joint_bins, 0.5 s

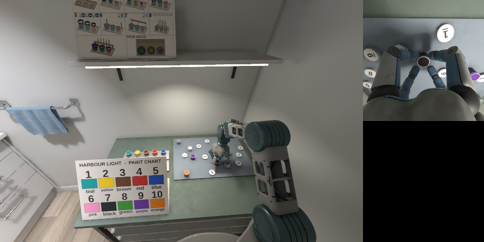R joints 56 -63 35 98 0 46 -41, 564 -88 848, 0 0 -100, 67 74 0, 39, tips 0 -30 156, 28 0 156, 0 28 156, -28 0 156. Torso joints 578. Base. Camera 28 162 1566, 81 -1 -59, -2 -100 0

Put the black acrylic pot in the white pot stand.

128 129 132 128 128 124 128 47 128 135 129 122 128 129 128 123 128 134 128 129 128 128 128 128
